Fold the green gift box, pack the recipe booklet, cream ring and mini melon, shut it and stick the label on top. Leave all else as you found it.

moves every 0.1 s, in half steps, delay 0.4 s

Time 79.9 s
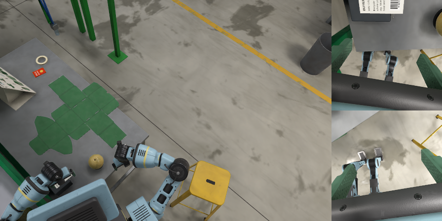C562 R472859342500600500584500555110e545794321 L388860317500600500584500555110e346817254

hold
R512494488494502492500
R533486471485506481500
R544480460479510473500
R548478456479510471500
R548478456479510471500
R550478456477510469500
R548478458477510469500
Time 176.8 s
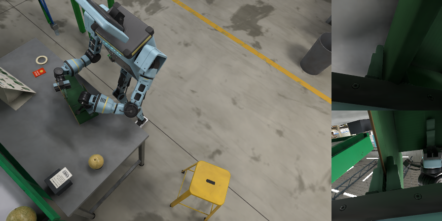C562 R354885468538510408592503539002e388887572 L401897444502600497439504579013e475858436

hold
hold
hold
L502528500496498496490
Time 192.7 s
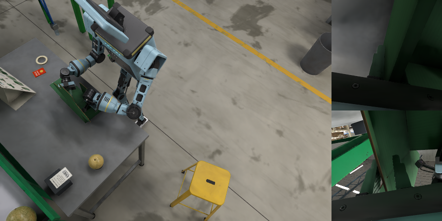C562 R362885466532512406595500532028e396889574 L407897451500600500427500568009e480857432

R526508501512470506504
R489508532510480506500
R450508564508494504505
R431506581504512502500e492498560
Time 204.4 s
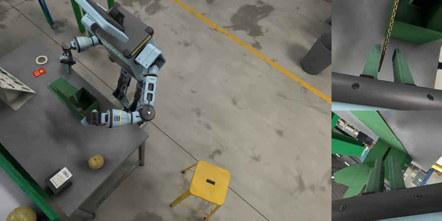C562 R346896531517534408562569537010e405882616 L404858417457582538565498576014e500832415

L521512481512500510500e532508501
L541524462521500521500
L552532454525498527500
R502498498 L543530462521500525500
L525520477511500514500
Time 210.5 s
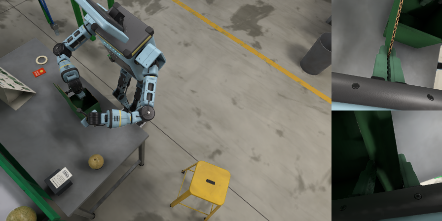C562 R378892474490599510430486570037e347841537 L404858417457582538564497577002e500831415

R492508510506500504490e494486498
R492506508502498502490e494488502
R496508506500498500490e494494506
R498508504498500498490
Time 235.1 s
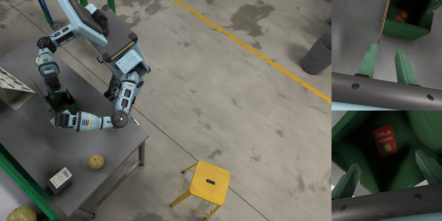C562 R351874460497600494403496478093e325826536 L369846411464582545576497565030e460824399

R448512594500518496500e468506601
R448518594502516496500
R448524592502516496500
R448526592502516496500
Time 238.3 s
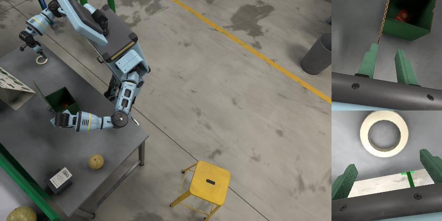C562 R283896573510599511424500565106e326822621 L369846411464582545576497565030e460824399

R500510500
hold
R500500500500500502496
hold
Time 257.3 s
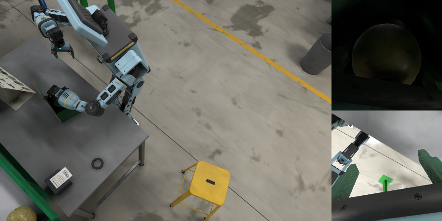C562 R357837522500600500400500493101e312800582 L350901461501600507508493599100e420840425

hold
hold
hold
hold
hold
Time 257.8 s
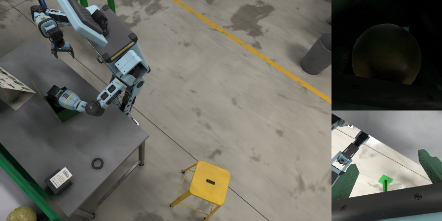C562 R357837522500600500400500493101e312800582 L350902461501600508508492599100e420841426

R469502473496490496460 L500456498498500500500
R438506446492478494460 L500412496496500500500
R424506435490474494460 L496392494494500502500
R424506433490474496468 L500398494
R424506433488474496500 L502396494496500506500e497446482
R426506433488472496500 L504396494494500512460e503446478
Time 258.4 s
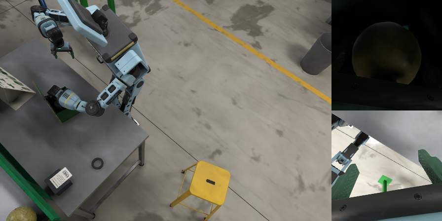C562 R355837520501600499400501490095e312801582 L351899461501600507508493599110e420840425

R426506433488472496500 L508398494495502518460e515452471
R424508433488474498500 L512404490501506524460
R425506431486474497500e501504464 L519410483507512526460
R427504431486474497500 L525418473513518527470
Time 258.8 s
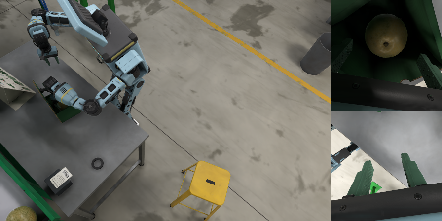C562 R339838506507600492404504471048e312806580 L351876460499600503508497600110e419829421

R426504433486474499500 L529430463513522527500
R432506437486476499500 L534442455513522527500
R457504460492484500500 L538454447515522527500
R485500483 L540464439515522527500
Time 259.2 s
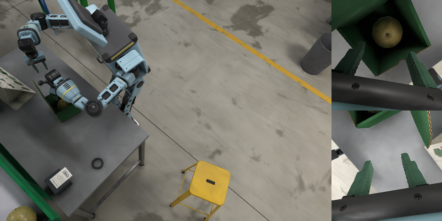C562 R323840491512598486412504452048e312808573 L353855458482598504513498599064e425821413

R498498496 L540472435513522525500
L539480433511522524500
L529492433513524525500
L521500431513524525500
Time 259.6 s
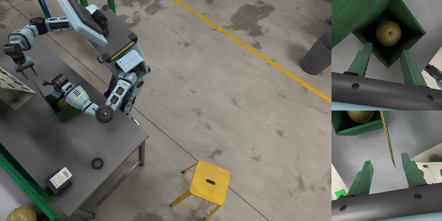C562 R310841479517597480421501439048e313809563 L361842448465592518530493595049e442821403

L515508431513522525500
L511514432513522525500
L505522432513524525500
L499530434515522527500e512526508
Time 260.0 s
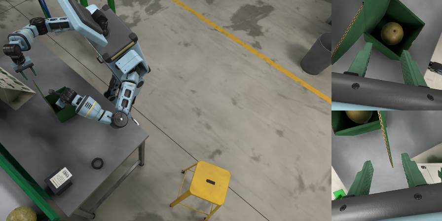C562 R310840479516597480421500438048e313809563 L368838434453581534548491587049e462825399

L494538440515520527500
L494542442515520527500
L494550446515520525500
L494550454515518525500
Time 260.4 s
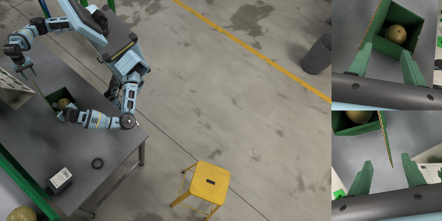C562 R310840479516597480421500438048e313809563 L371840420447568551564492577049e471831399

L495534472509510516500
hold
hold
hold
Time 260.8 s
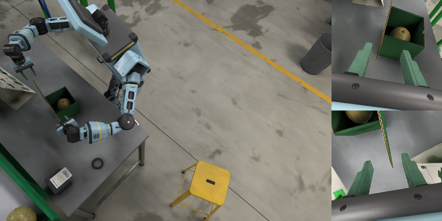C562 R310841479516597480421500438048e313809563 L370849407444550567576497565049e468838402

R502538488496498502500 L481518529498498502500
R505574474494498504500 L460536559496498504500
R509586476498498504500 L451542566
R509570482e502526494 L456530554498500502500e482520511
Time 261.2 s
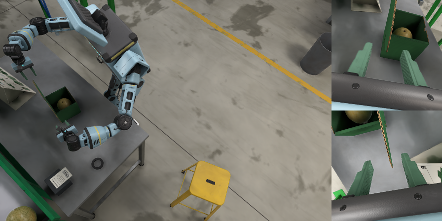C562 R310840479516597480421500438048e313809563 L369853403444542571579500562049e465841404

R508544488 L475518533
L492506512
hold
R500500502500500500460 L502502500500500500460
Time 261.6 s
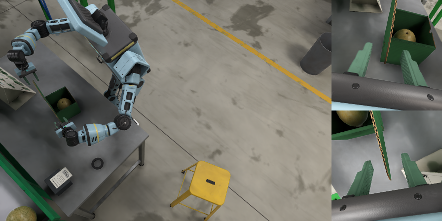C562 R311853475514597478422497437048e314815562 L362859413443543570578502562049e463845406

R498502502500500500460 L500502500500500500460
R500500500500500500461 L500500498500500500460
L500500498500500500467
hold
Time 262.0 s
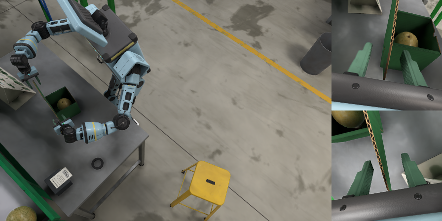C562 R312858474514597478422497437048e314817561 L359861417443543570578503562049e462847407

L500500500
hold
hold
R510500506500516500500 L510500508502484500500
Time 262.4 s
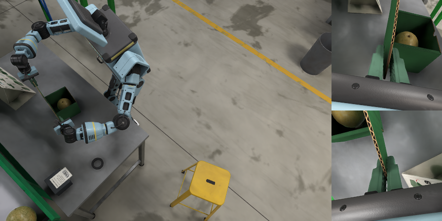C562 R312858474514597478422497437004e314817561 L359861417443543570578503562012e462847407

R520500513500530498500 L517500517502470498500
R527500517500536498500 L525500523502466498500
R527500515500536498500 L523500523502466498500
R524498511500532498500 L517500521500468498500
R520498507500532498500 L511500520500468498500
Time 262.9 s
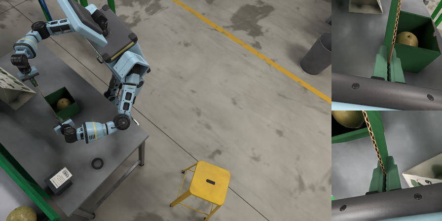C562 R312858474513597478420497441002e314817562 L360861417440543567575502566002e465847407

R520500505502532498500 L509500520500470498500
R520498503502530498500 L509500520500470498500e536476493
R520498503500530498500 L509500520502472498500
R520498503500530498500 L509500520502472498500
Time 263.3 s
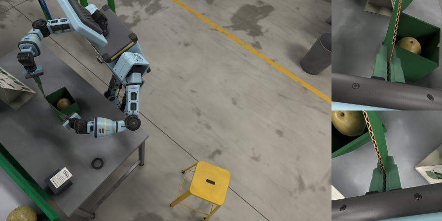C562 R317858477509596475408498461002e313818567 L364861422426542553559501581002e481848407

R520498501502530498500 L507502524502472496500
R520498499502532498500 L503502524500472496500
R520498497502532500500 L501502526500472496500
R520498495502530500500e501492486 L501502524502472498500
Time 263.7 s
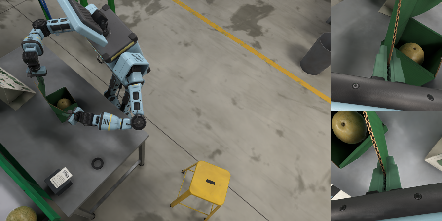C562 R322858479504596474401500486002e313818568 L366861426415542532535500594002e490844406

R520498495502530500500 L501502524502472498500
R520498495502530500500 L499502524500474496500
R520498495502530500500 L497504524500474496500
R518498491500530500500 L495504524500472498500
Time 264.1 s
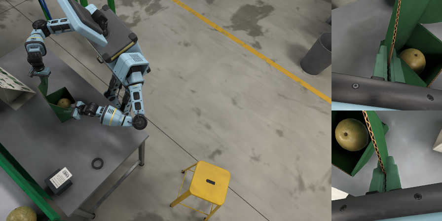C562 R326858479499597475400501509002e313819567 L367861431411543511512500599002e491850410

R518498491500530500500 L493506526500472498500
R518498489502530500500 L493506526500472498500
R518498489502528500500 L493506524500472498500
R518498489502528500500 L493506524500474498500
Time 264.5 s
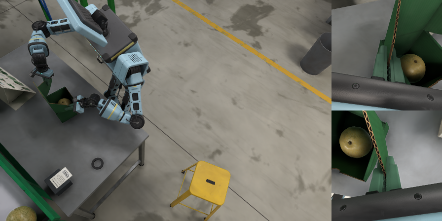C562 R330858478494597477405501532002e314818564 L367861436411544491489499599002e485863418

R518498489502530500500 L489506524500472498500
R519498485502532500500 L487506524500470496500
R517498485502532500500 L485506523500472496500e436520552
R515498483502532500500 L483506523500472496500e438512550
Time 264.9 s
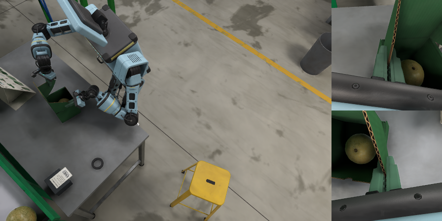C562 R334858476488597479415501553002e315818558 L366860440415544469466500594002e474874430

R515498483500530500500 L483506523500472498500e440510552
R517500485500528502500 L487508524500474500500e450508548
R516508495494518510500 L495516520494484508500e489508528
R516514503487506518500 L503524516487494516500
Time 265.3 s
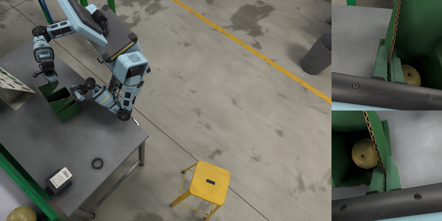C562 R338858473483597483431501572002e317819551 L364860444425544450445500583002e461881442

R516520509483500523500e498506510 L507530514483500519500
R516522509483500523500 L508530512481502519500
R512524508483498525500 L508532510481502519500
R510526508483496525500 L506534508479504521500
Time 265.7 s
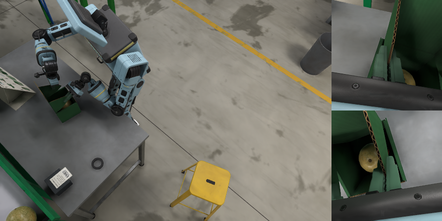C562 R341859470477596485447501585002e319819546 L362861448436540435429499570002e452883451

R510528508483496527500 L506534508479504521500
R510526508485496525500 L506532508481504519500
R508516504491496516500 L504522506488504510500
hold
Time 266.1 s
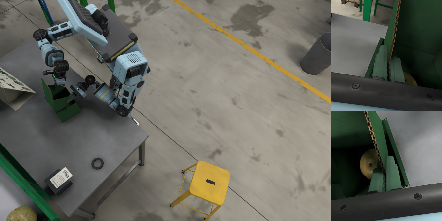C562 R344863472460587472448504585002e319822548 L364866450431518430428496569002e463885451

hold
R502502498502498502526
hold
hold
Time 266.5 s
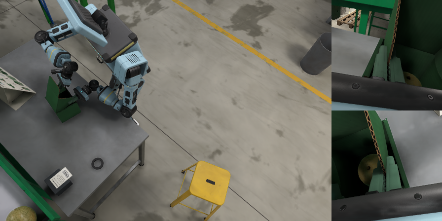C562 R345868474448576461446506584002e319826549 L365871451429498430430495571002e469885450

R498500502502498500500
R502494504
R521466517502498500500e498480492
R539440527502498500497e497454484
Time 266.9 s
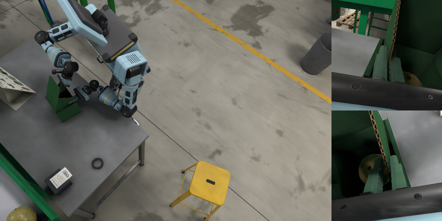C562 R346868474447576461446506584013e319826549 L365871451429498430430495571002e469885450

R527436527504492502500e492432492
R507448520510484502497e488428510
R489458516514476501500e483440529
R478460511516470501500e482450543
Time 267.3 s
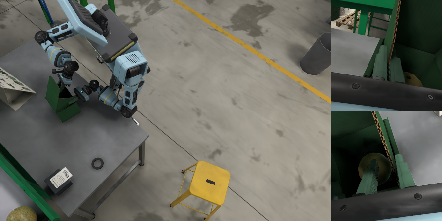C562 R347865475448576461445505583028e319824548 L365871451429498430430495571002e469885450

R474462511518468503500
R472458509518468503500
R474462509518468503500
R474462509518468503497
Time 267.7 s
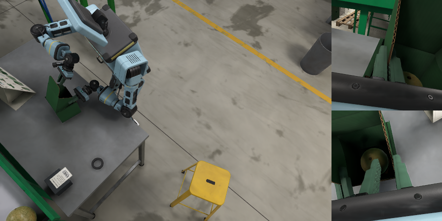C562 R350853480451577460436499577022e317810550 L365871451428498430430495572002e469885449

R474464507516468503500
R476464503516468503500
R478464497518468503500
R480466489518468503500
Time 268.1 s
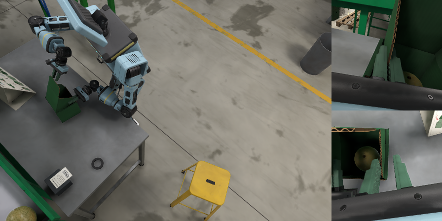C562 R344845482459582460420489558022e314802560 L365871451428498430430495572002e469885449

R483470481518468503500
R485472477518468503500
R485472471518468503500e509472476
R487474467516468503500
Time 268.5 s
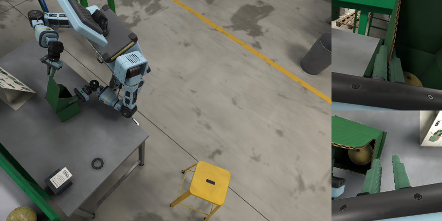C562 R339837482467586461409481535019e313797566 L365871451428498430430495572002e469885449

R489474464516468503500
R489476464516468503500
R491476462518468505500
R497480464518468505500
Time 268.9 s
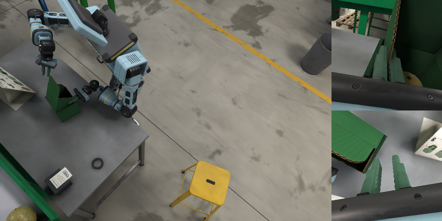C562 R336831478474590466403476510019e314792564 L365871451428498430430495572002e469885449

R507486462516468503500
R519492465516470503500
R533498465516470505500
R545506464516468505500
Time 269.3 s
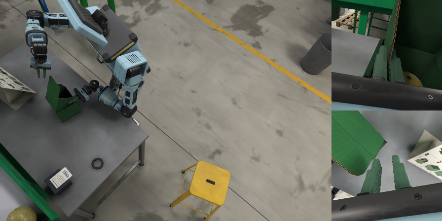C562 R334826470479594472405474483019e317789555 L365871451428498430430495572002e469885449

R553510464518468503500
R557516470516470503503
R554534496510482500500e515504473
R547552522506494496509 Le498496494
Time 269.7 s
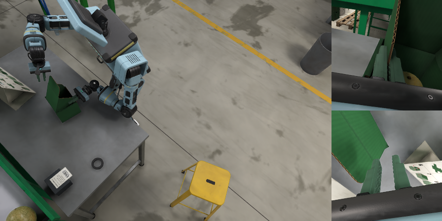C562 R337824463482596479411475461019e322787544 L365871451428498430430495572002e469885449

R531550527504500494500
R519546517504500494510
R506550506504500494500
R498552498506500492516
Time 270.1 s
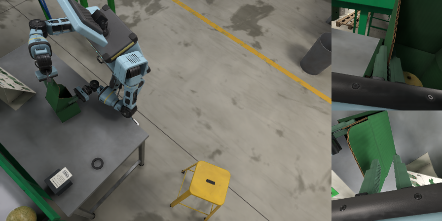C562 R350828456484598487423480439022e327787533 L365871451428498430430495572002e469885449

R486564489508500488500
R482572487511500486500
R484550489
R494520496502502498500
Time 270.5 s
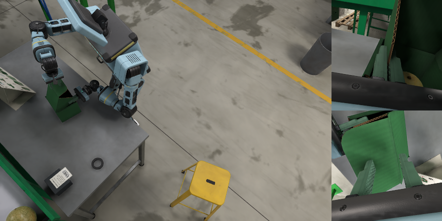C562 R355838460488599490423485438042e326791534 L365871452428498431431495572002e469884449

hold
R498502500
hold
L500504498502500496522
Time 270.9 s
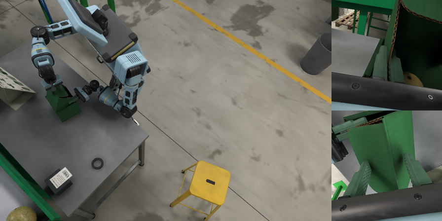C562 R352850458496600497422495437057e326800532 L365871452428498431431495572002e469884449

hold
hold
hold
L506500508
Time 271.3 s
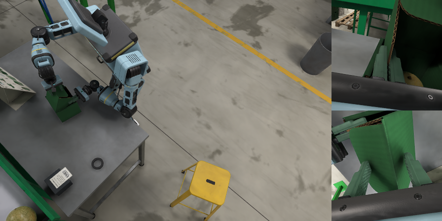C562 R352850458496600497422495438057e326800532 L365871452428498431431495572002e469884449

L531498533
L556498556
L560500560e535510525
L550504550500502498500e529506517
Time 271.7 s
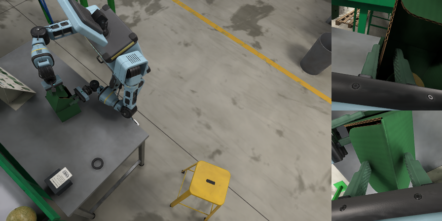C562 R352850458496600497422495438057e326800532 L365872451428499431431496572024e469884448

L533510531502504492500e524504509
L517518517504506488500
L506526506507510486500
L500528500507510486500
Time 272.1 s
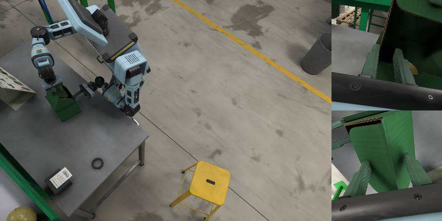C562 R352850458496600497422495438057e326800532 L375871461428500431431496572024e475886453

L496524496506508488500
L488518492
L479514483502502496500
L473512479
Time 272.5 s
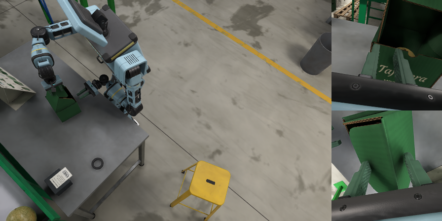C562 R352850458496600497422495438057e326800532 L380874466425506434433498575024e480886454

L481508483
hold
hold
R502506500
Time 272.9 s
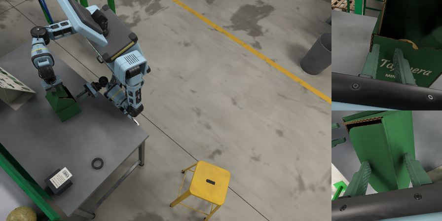C562 R352850458496600497422495438057e326800532 L378879464423514438437500578024e480885452

R512530508492500510500
R523554517485498519503e489512516
R523562519483498523500e491514514
R517560515481500523505e496516506
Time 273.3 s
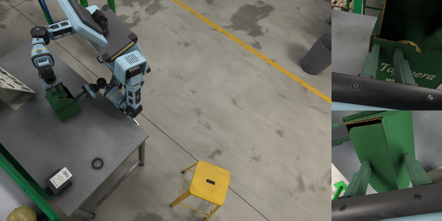C562 R352850458496600497422495438057e326800532 L375880462423514438437500578024e479885451

R514562511481500523500
R512560508483500521518
R516536513
R523510517
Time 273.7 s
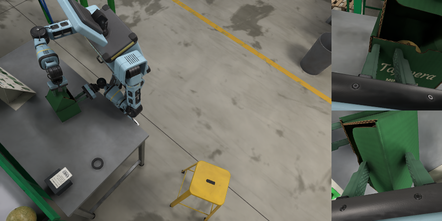C562 R355859461485598488424480438061e324802534 L375880462423514438437500578024e479885451

R525498521502500496500
R527498521504500494500
R519508517504500496500
R514518509504500496500
